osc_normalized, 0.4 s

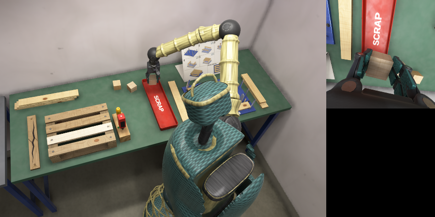R 715 -261 186, 0 0 -100, 51 86 0, 54. Base. Camera -232 554 1568, 41 -42 -81, -63 -77 7

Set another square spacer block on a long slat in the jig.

[-0.307, -0.504, 0.003, -0.008, 0.000, 0.110, 0.24, 0.000, 0.000, 0.000]
